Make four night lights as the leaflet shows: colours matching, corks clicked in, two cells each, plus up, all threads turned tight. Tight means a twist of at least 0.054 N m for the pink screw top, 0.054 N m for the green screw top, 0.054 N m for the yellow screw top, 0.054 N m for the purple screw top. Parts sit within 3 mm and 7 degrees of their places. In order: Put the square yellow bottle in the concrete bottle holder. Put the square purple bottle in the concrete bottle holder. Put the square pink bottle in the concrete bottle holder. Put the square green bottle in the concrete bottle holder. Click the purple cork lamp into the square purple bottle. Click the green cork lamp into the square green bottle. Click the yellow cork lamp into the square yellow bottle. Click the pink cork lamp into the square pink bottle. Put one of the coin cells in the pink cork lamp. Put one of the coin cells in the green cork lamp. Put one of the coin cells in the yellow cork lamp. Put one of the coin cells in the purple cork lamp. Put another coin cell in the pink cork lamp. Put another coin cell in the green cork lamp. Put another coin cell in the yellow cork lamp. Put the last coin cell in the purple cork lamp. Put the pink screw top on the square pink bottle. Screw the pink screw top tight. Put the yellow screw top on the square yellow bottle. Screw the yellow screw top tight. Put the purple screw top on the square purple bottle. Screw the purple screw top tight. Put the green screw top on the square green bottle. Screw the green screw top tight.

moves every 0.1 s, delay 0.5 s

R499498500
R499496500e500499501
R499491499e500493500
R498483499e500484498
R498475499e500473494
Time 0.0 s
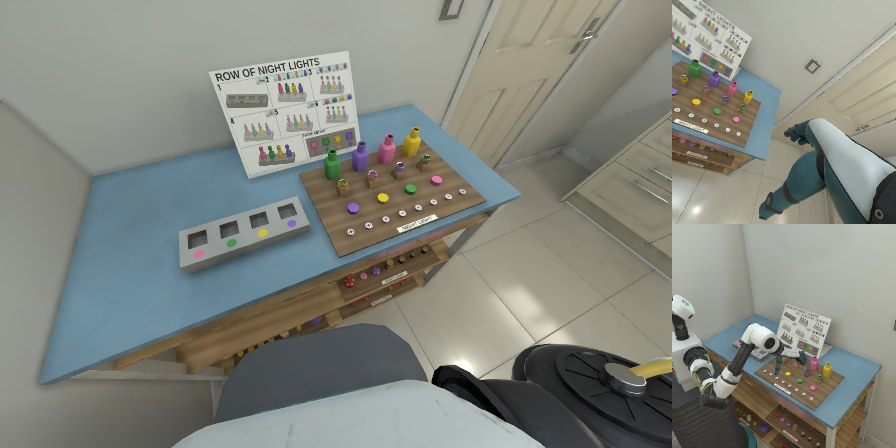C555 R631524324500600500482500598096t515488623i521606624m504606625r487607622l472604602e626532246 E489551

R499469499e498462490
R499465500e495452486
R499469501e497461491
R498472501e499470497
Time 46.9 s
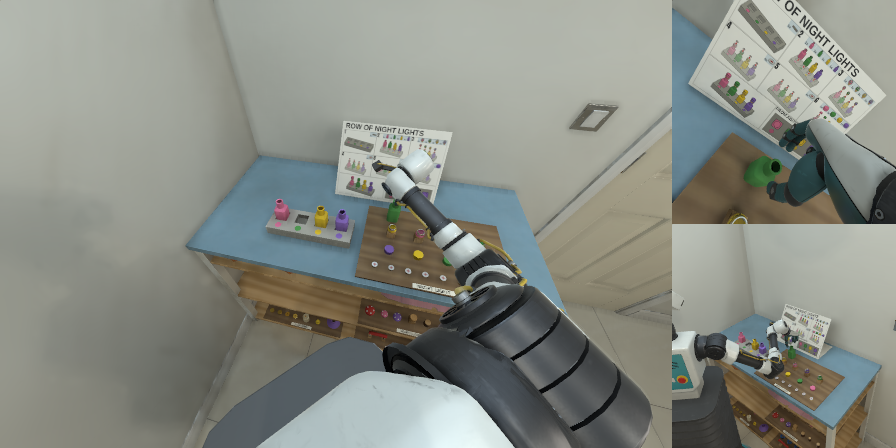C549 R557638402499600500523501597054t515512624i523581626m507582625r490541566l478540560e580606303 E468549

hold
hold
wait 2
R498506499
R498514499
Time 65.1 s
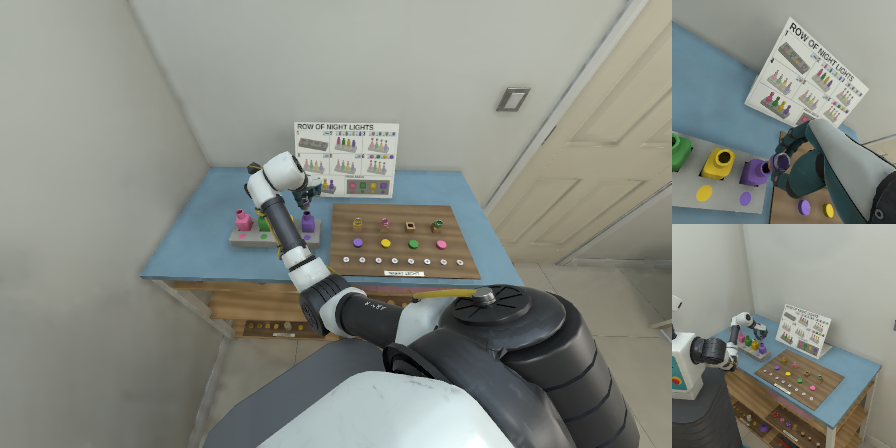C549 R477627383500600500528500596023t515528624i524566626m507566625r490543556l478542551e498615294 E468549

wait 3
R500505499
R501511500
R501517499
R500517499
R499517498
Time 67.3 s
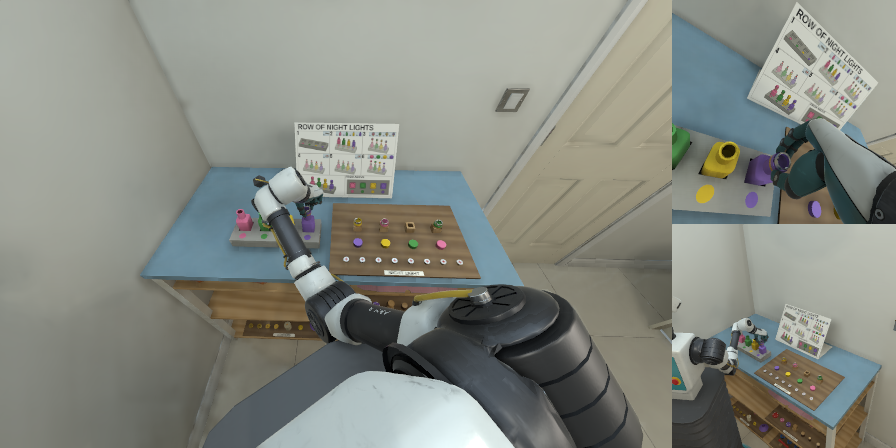C549 R477637384500600501529499596022t516529624i523566626m506565625r490543556l478542551e501618292 E468549

Rt502525491i497485495m499491496
Rt501520494i498488497m500493498
R500496498t502522493i498487496m500492498
R500492498t502526491i498485495m500490497
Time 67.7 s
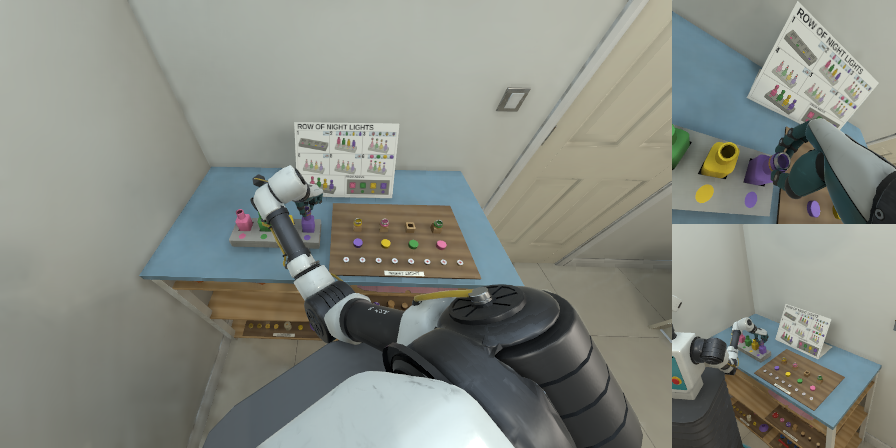C549 R477637383500600500529500596022t516528624i525566626m507565625r490543556l478542551e501618291 E468549

R500490499t503527490i498484495m500489496
Rt503528490
hold
hold
hold
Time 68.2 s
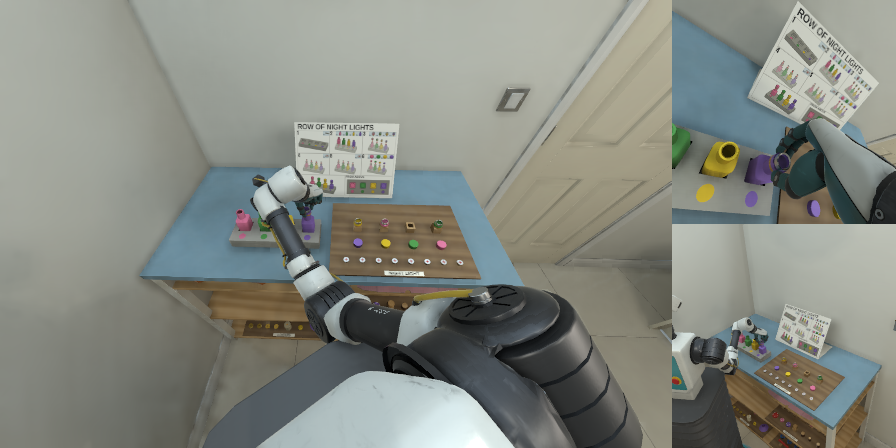C549 R477637383500600500528500596023t515528624i524566626m506566625r490543556l478542551e501618291 E468549

hold
R500501499
R500504499t502521494i498488497m500491497
R500505498t501507498i499496499m500497499
R499502498t500499500i500501500m500501500
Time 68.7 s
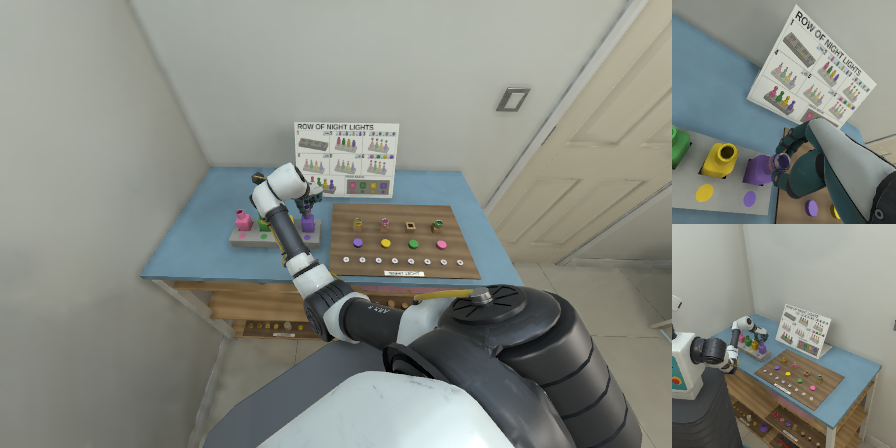C549 R477635383500600500528500596023t515528624i524566626m506566625r490543556l478542551e500617292 E468549

R499500498t500497500i500503500m500503500
Rt500496500i500505500m500505500
Rt500492500i500508500m500509500r500498504l500499504
Rt500494500i500505500m500506500r500499503l500499503
Rt500497500m500503500r500498507l501498506
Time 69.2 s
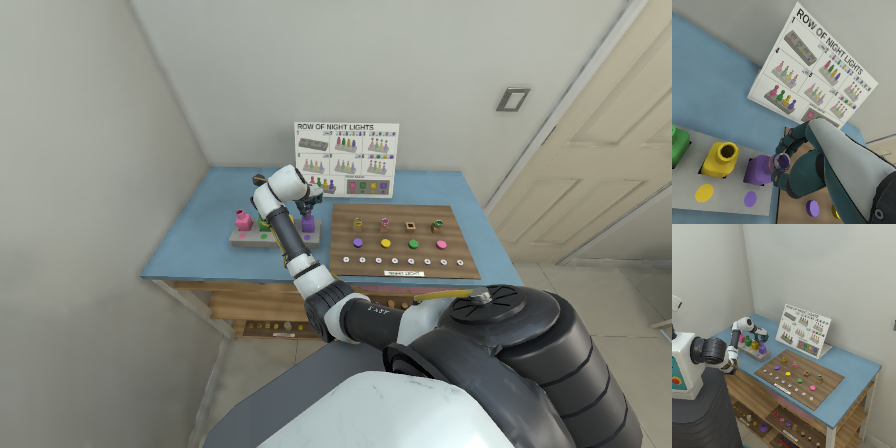C549 R477637383500600500528500596023t515528624i524566626m506566626r490543556l478542551e501618291 E468549

R500498499r500500504l501500503
Rm500499500r500500504l500500503
R500494499r500500502l500500502
R499488498r500500502
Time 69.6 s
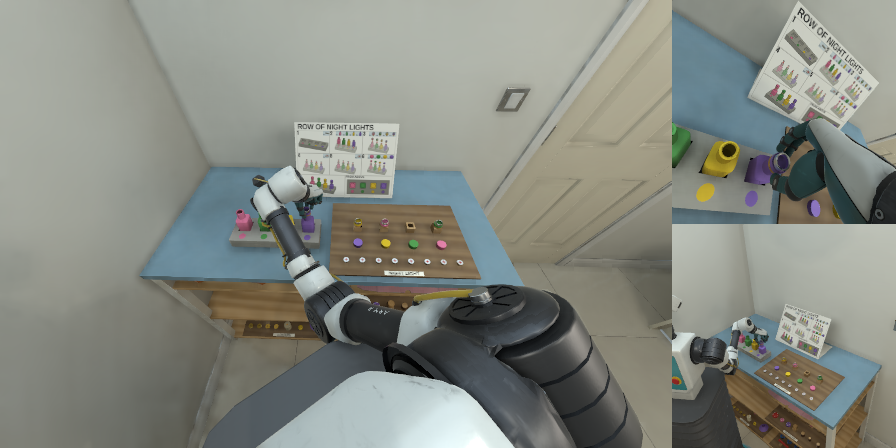C549 R477637383500600500528500596034t515523624i524572626m506572626r490543557l478541552e501618291 E468549

R505477499
R514467499500502500500m500501500r500499501l501500501
R531468500500506500500r500499501
R545481500500509500500
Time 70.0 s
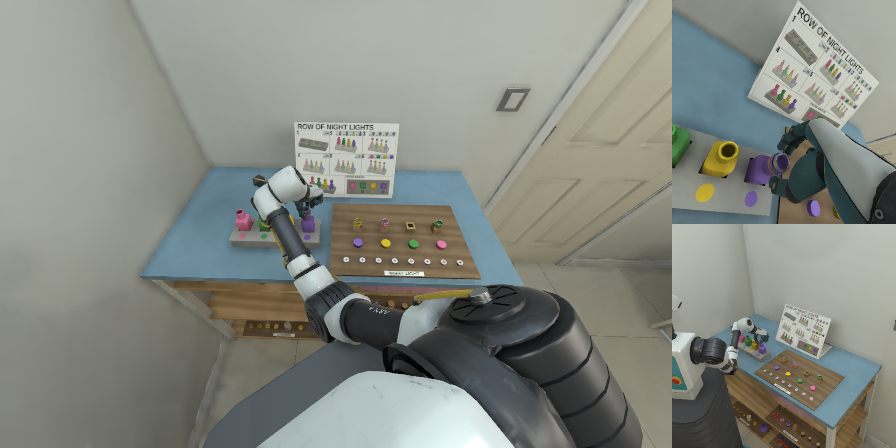C549 R477637383500600500528500596040t515519624i524574626m506574626r490541563l478540557e501618291 E468549

R556495500500511500500r500500501
R560504500500511500500
R560509500500511500500l500499500
R558511500500511499500
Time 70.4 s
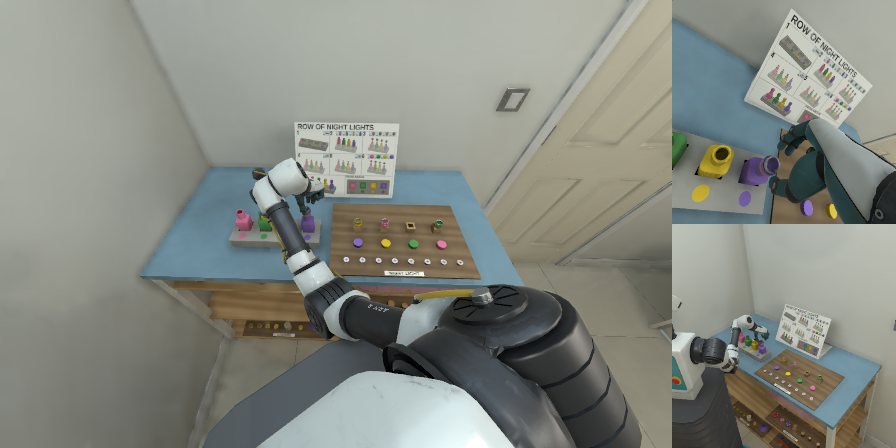C549 R480630383500600500529500596040t515519624i524574626m506574626r490541565l478540559e501617293 E468549

R557511500500511499500
R557510500500511499500
R559511500500511500500
R559511500500511500500
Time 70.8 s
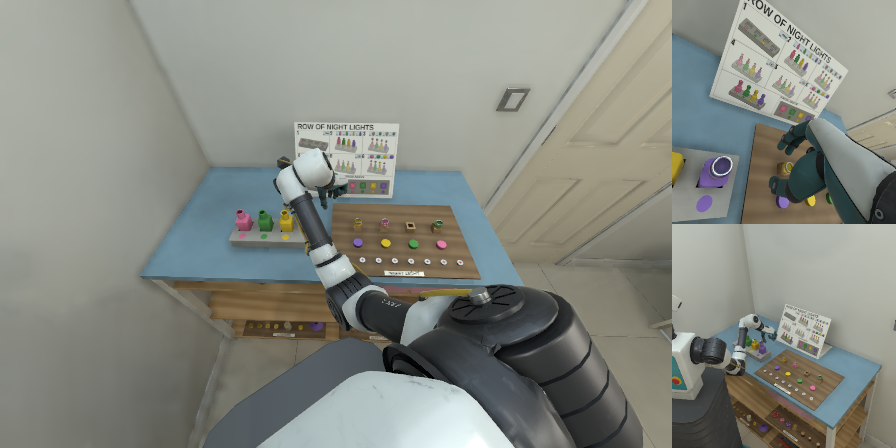C549 R499626383499600500542500591040t515519624i524574626m506575626r490540566l479540559e513620298 E468549

R559511500500511500500
R558510500500511500500
R559510501500511499500
R558510501500511499500
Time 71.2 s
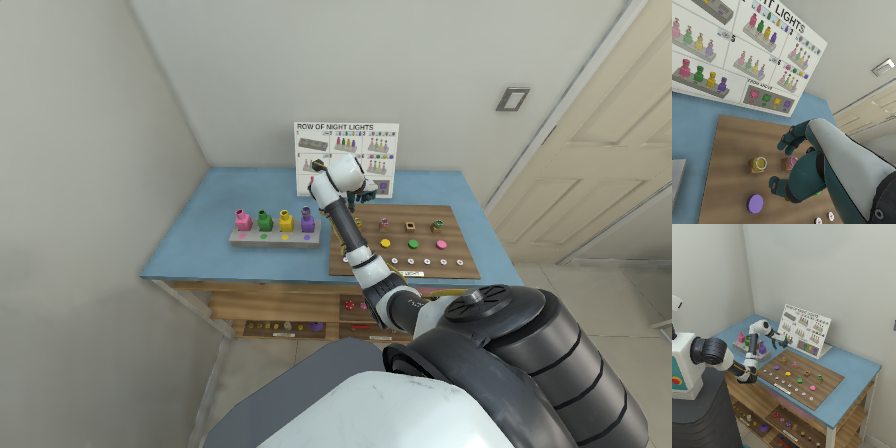C549 R519631384500600500553500585040t515519624i524574626m506575626r490540566l478539559e534624299 E468549

R558511501500511500500
R558511500500511500500
R558511500500511500500
R558511501500509500500
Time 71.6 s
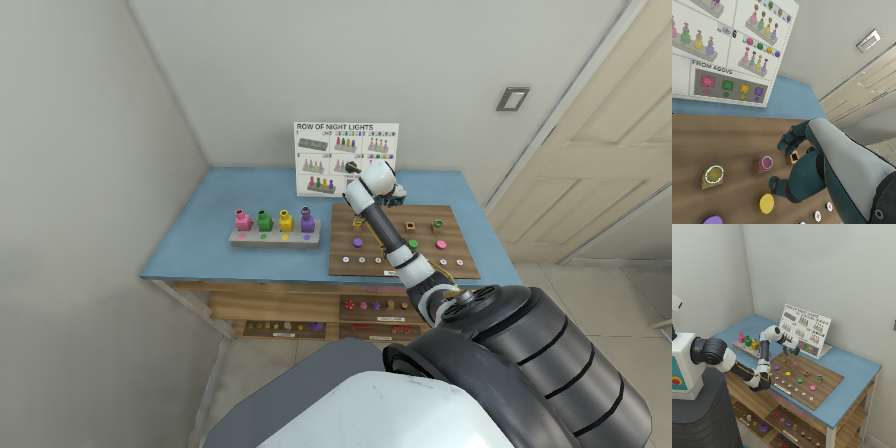C549 R545636385499600500567500575040t515519624i524574626m506575626r490540566l478539559e560620299 E468549

R557512501500509500500
R552513501500510499500
R541514500500509499500
R523513500500506500500
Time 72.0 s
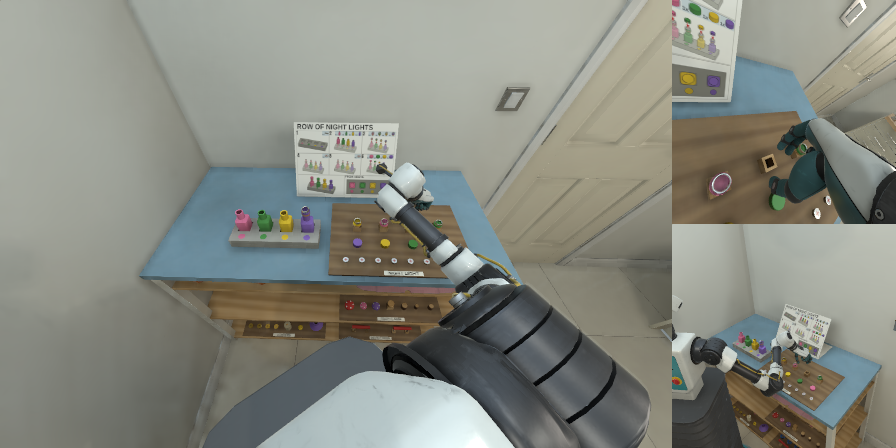C549 R568641386499600500577500564040t515519624i524574626m506575626r490540566l478539559e583609297 E468549

R509510499500503500500
hold
hold
hold
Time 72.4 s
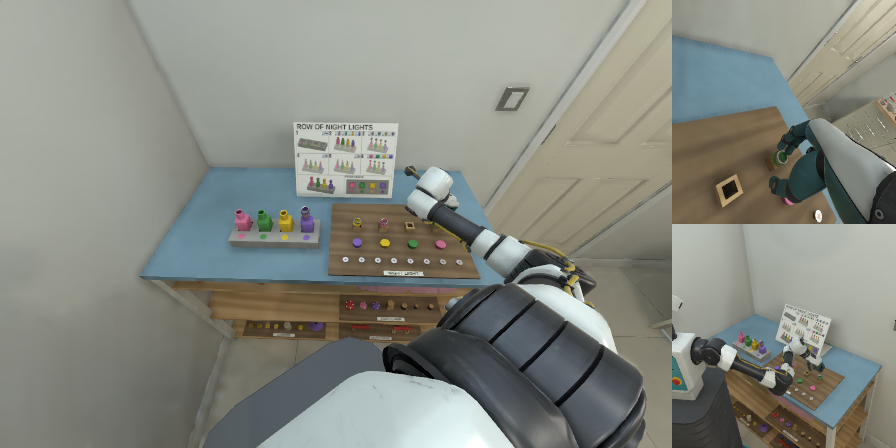C549 R590647386500600500585501553040t515519624i524574626m506575626r490540566l478539559e597594296 E468549

hold
hold
hold
hold
